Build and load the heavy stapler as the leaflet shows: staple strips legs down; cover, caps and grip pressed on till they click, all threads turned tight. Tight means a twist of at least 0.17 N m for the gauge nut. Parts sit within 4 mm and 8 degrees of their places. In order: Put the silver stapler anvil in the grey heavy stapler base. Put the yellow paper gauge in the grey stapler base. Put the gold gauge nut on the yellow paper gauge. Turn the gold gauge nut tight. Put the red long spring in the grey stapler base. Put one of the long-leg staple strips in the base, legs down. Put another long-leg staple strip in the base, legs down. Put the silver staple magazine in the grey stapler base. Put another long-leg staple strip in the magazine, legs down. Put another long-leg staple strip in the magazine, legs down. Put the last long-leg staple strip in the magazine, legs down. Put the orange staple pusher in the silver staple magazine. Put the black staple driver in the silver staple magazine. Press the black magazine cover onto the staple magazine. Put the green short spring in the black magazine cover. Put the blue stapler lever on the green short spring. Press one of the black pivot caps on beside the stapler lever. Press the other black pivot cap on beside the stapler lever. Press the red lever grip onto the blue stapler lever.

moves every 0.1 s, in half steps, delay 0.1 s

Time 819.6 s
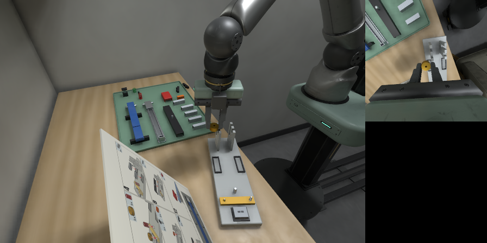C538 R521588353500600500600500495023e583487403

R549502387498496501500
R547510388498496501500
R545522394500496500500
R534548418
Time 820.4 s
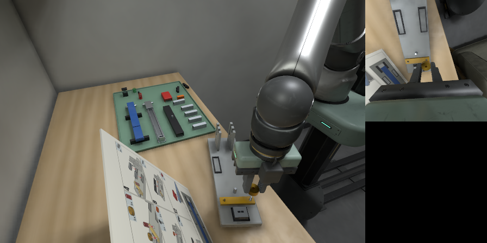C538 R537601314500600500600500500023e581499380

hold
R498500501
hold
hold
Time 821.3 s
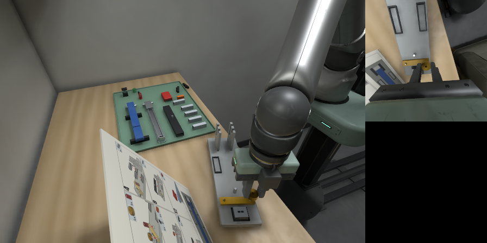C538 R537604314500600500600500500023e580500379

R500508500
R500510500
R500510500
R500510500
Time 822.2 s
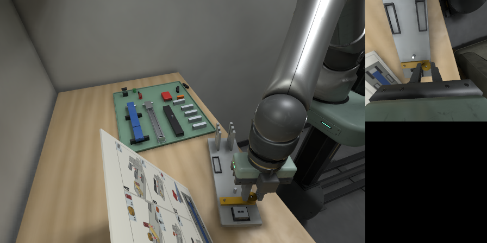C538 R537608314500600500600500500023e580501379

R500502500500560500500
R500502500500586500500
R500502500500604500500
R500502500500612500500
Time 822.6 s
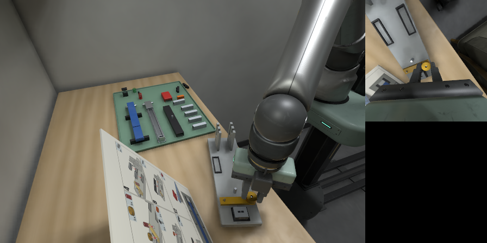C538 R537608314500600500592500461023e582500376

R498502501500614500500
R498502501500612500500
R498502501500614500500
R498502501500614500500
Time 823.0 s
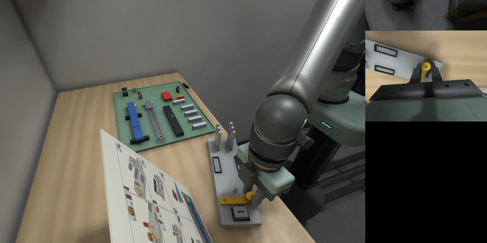C538 R537608314500600500530500405023e588500371

R498502501500614500500
R498502501500612500500
R499502503500612500500
R499502503500614500500
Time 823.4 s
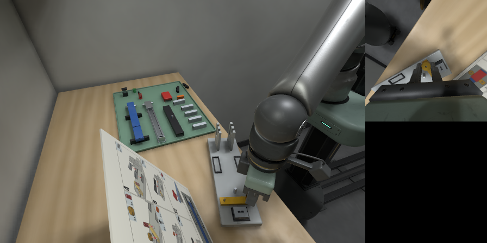C538 R537608314500600500447500415023e594500365

R499502503502614499500
R499502503503612501500
R501502502503612501500
R501502502500614500500
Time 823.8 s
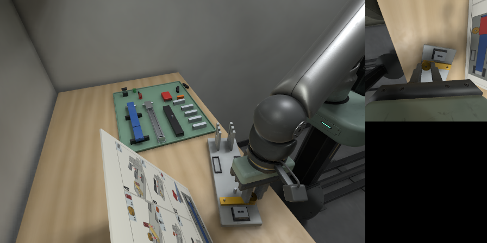C538 R537608314500600500401500485023e600502359

R501502502500610500500
R501502502502594499500
R501502502502572499500
R501502502502540499500
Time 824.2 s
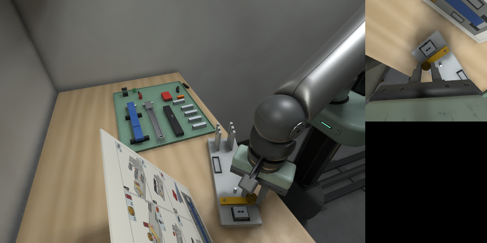C538 R537608314500600500421500561023e605504354

hold
hold
R501502502500500500511
hold
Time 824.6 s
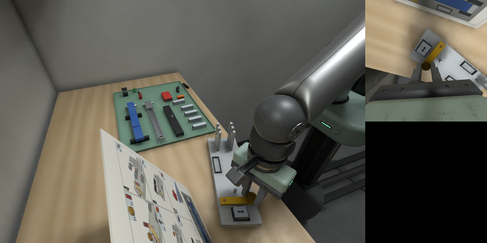C538 R537608314500600500433500574023e606505353

R500500500500494500500
R500498500500470500500
R499498498500440500500
R500500500500414500500
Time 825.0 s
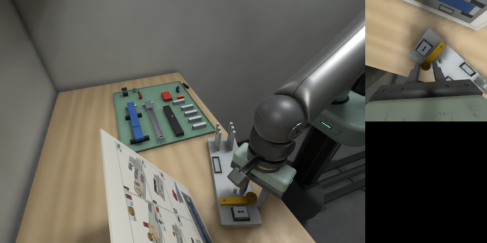C538 R537608315500600500427500568034e605505354

R500500500500396500500
R500500500500388500500
R499500498500386500500
R500500500500386500500
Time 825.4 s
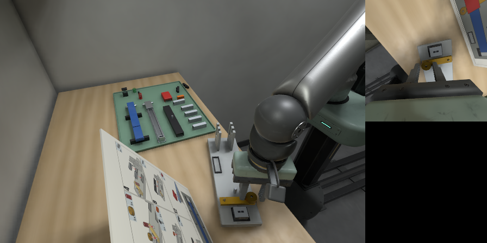C538 R537608315500600500400500500034e601502358

R500498500500386500500
R500500500499386498500
R500500500499388498500
R500500500500388500500
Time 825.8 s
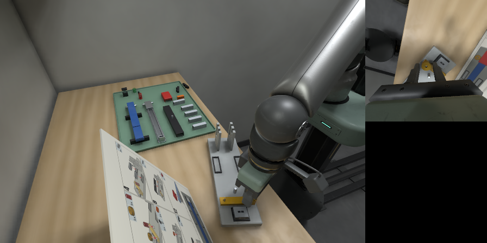C538 R537608315500600500444500417034e593500365

R500500500500386500500
R500500500500386500500
R498500501500388500500
R500500500500386500500
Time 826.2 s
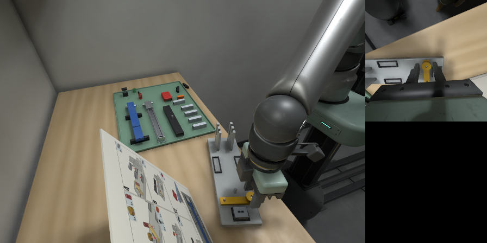C538 R537608315500600500517500401034e589500369

R500500500500386500500
R500500500500386500500
R500500500500388500500
R500500500500388500500
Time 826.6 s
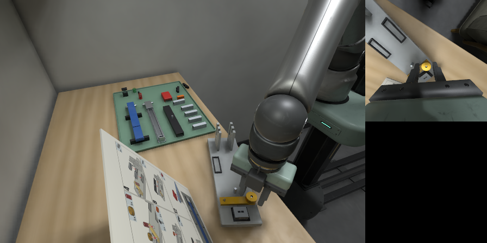C538 R537608314500600500586500449034e583500375

R502500499502388499500
R500502500502386499500
R500502500500386500500e467514530
R500500500499386498500
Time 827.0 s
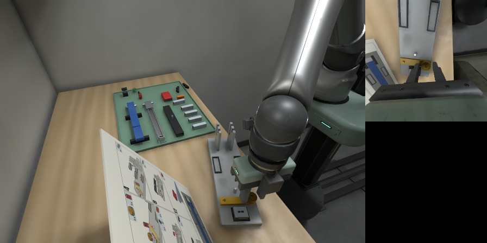C538 R537608314500600501595500533034e578502380

R500500500499388498500
R500500500500386500500
R501500502500386500500
R500500500500388500500
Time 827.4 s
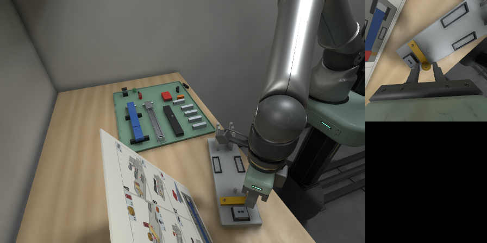C538 R537608315500600501536499593034e571506386

R500500500500388500500
R500500500499386498500
R500500500499390498500
R500500500498406501500
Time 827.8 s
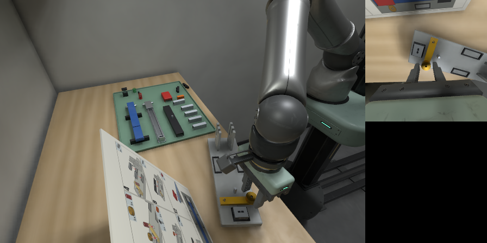C538 R537608315500600501452500588034e565510391

R500502500500428500466
R500500500500460500500
hold
hold
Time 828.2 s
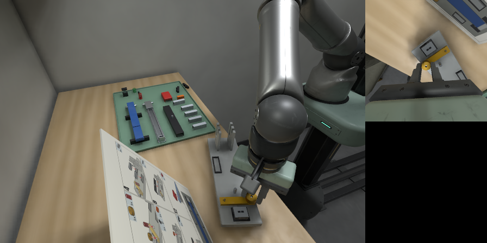C538 R537608315500600500413500550024e562513393

R499500498500500500500
hold
hold
R500500500500530500500
R500500500500562500500
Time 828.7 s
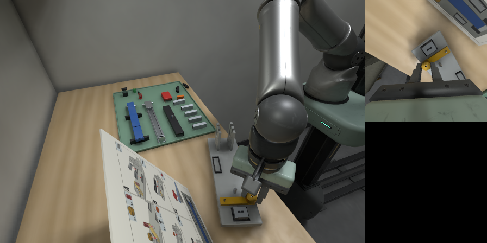C538 R537608315500600500418500557024e563512393

R500500500500586500500
R499502498500604500500
R498502501500612500500
R498500501500614500500
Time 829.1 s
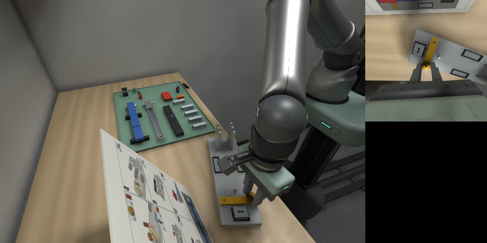C538 R537608314501600500479500598024e567508389

R498502501500614500500
R498502501501614502500
R498502501501614502500
R498502501500614500500
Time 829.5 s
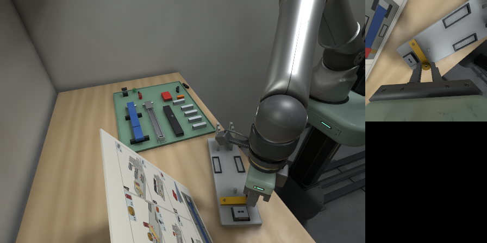C538 R537608314500600500552500585024e572505385

R499502503500614500500
R499502503503614501500
R499502503502612499500
R499502503502614499500
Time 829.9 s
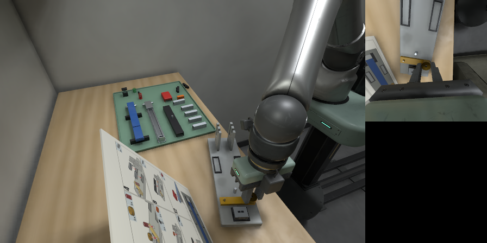C538 R537608314500600500599500516024e578502380

R499502503502614499500
R499502503502614499500
R502502503502614499500
R502502503502614499500
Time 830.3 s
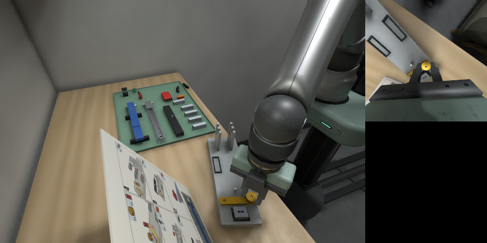C538 R537608314500600500576500435024e584500374

R501502502502614499500
R501502502502612499500
R501502502500612500500
R503502501500614500500
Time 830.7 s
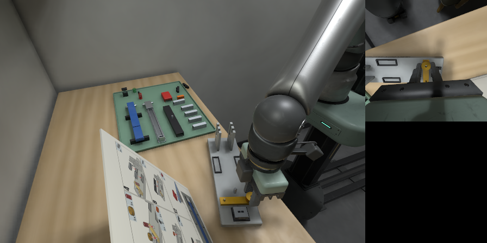C538 R537608314500600500499500400024e589500369

R503502501500614500500e520502479
R503502501502612499500
R503502501502614499500
R502502499502614499500
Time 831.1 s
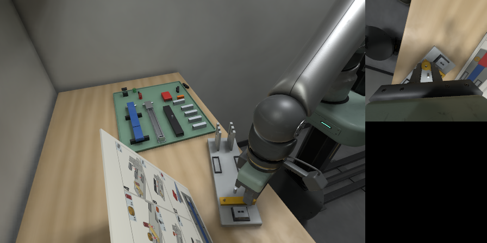C538 R537608315500600500423500436024e595500364

R502502499500614500500
R502502499500612500500
R500502500500612500500
R500502500502610499500
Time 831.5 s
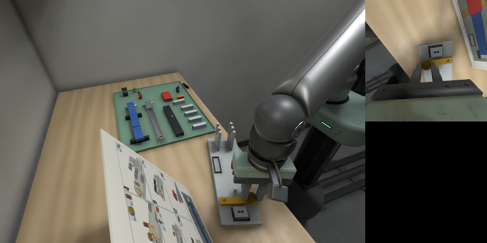C538 R537608315500600500404500528024e602503357

R500502500502596499500
R500502500500574500500
R500502500500540500500
R500500500500512500500
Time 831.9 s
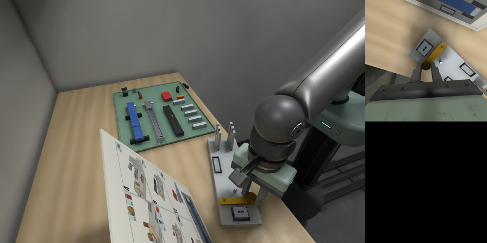C538 R537608315500600500432500574024e605505354

hold
hold
R498500501500500500510
hold
hold
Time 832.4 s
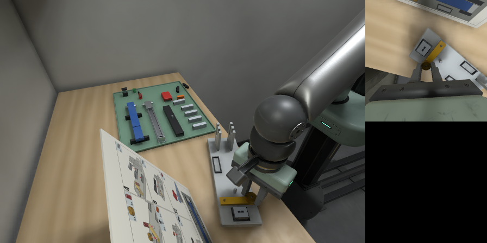C538 R537608315500600500433500574034e605505354

hold
R502502499500484500500
R500500500500458500500
R500500500500432500500
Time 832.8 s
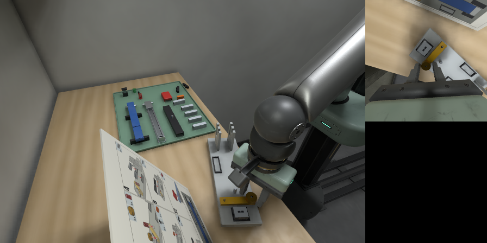C538 R537608315500600500426500568034e605505354

R499500498500410500500
R499500498500398500500
R500498500500392500500
R500500500500392500500
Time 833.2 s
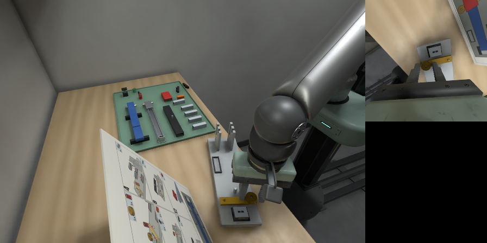C538 R537608314500600500400500505034e601503358

R500500500499394498500
R500500500499394498500
R500500500500392500500
R500500500500392500500
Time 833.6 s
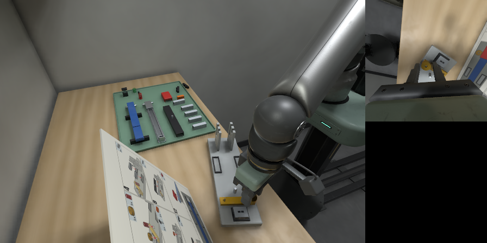C538 R537608314500600500436500423034e594500364

R500500500500394500500
R500500500500394500500
R500500500500392500500
R500500500499392498500
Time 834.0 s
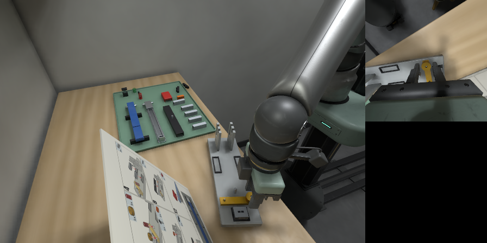C538 R537608314500600500503500400034e590500368

R500500500499394498500
R500500500500394500500
R500500500500392500500
R500500500500392500500
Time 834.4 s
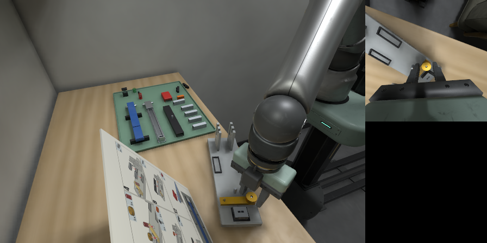C538 R537608314500600500575500434034e585500373

R500500500500394500500
R501500502500394500500
R500500500500392500500
R500500500500392500500
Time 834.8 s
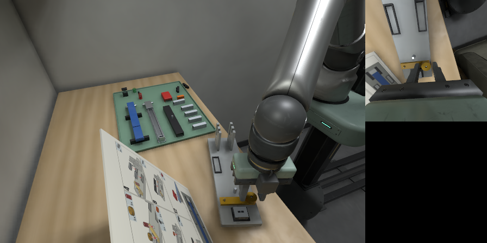C538 R537608315500600500600500510034e579501379

R500500500500394500500
R500502500500394500500
R500502500500392500500
R500500500500392500500
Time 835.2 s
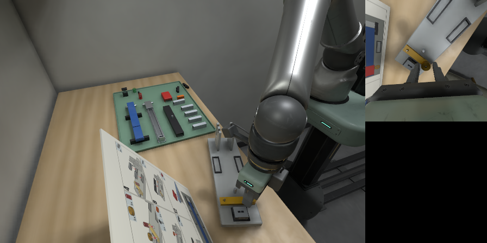C538 R537608315500600500561500579034e574504383

R500500500500394500500
R500500500500394500500
R500500500499392498500
R500500500499392498500
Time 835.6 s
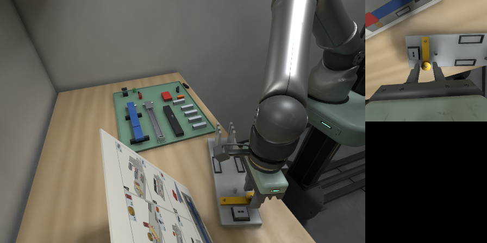C538 R537608315500600500483500599034e568507388

R500500500500392500500
R500500500500404500500
R500500500500422500500
R500500500500446500466e485516513
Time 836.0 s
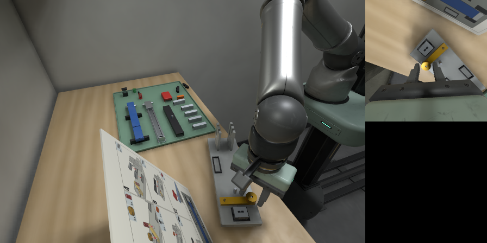C538 R537608315500600500420500560034e563512392

R502500499500476500500
hold
R500502500500500500500
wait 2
R500502500500528500500
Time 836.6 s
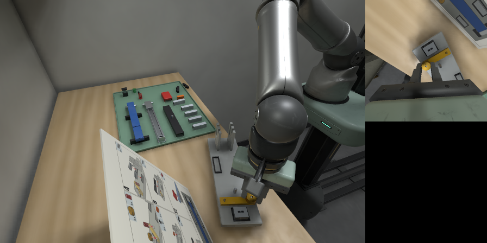C538 R537608314500600500411500545023e561514394

R500502500500558500500
R500502500500582500500
R500502500500600500500
R500502500500606500500
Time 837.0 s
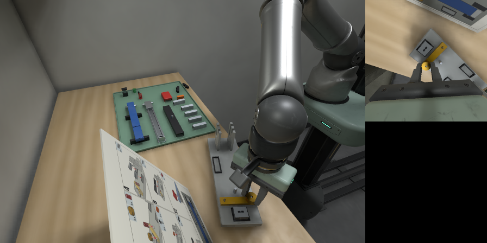C538 R537608314500600500442500581023e565510391

R500502500500606500500
R498502501500608500500
R498502501500608500500
R498502501501608502500
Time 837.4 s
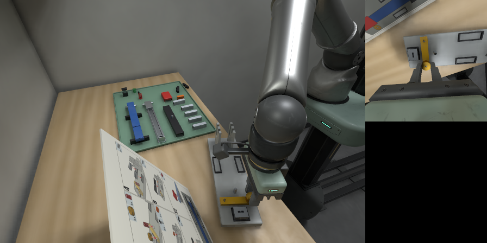C538 R537608314500600500510500600023e569507387

R500502500501608502500
R500502500502608499500
R499502503502606499500
R499502503500606500500
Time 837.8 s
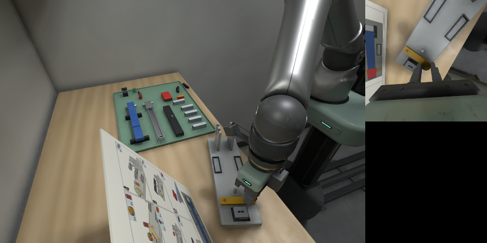C538 R537608314500600500580500560023e575503382

R501502502502608499500
R501502502502608499500
R501502502502608499500
R501502502502608499500
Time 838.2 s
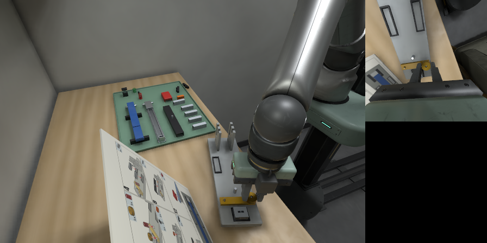C538 R537608314500600499599500483023e580501378

R501502502502606499500
R501502502502606499500
R501502502502608499500
R501502502502608499500
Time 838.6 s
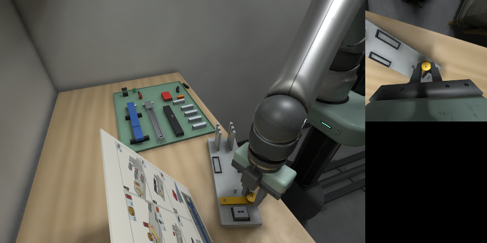C538 R537608314500600500555500416023e586500372

R501502502502606499500
R501502502502608499500
R501502502502608499500
R501502502502606499500
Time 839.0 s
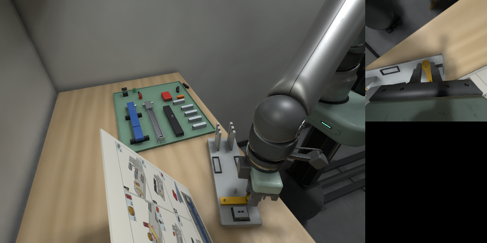C538 R537608314500600500476500403023e592500367

R501502502502606499500
R500502500502608499500
R500502500502608499500
R500502500502608499500
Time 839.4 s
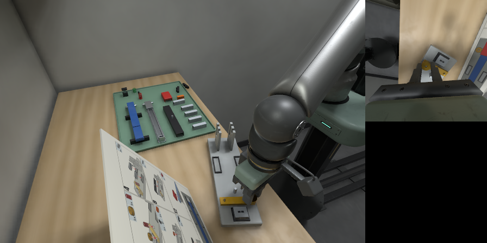C538 R537608314500600499408500461023e598501361

R500502500502606499500
R500502500502606499500
R500502500502604499500
R500502500501590502500
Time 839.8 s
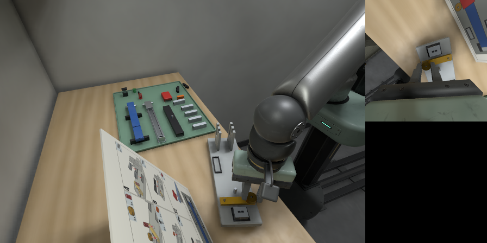C538 R537608314500600500405501531023e602503356

R500502500501568502500
R500502500500538500500
hold
hold
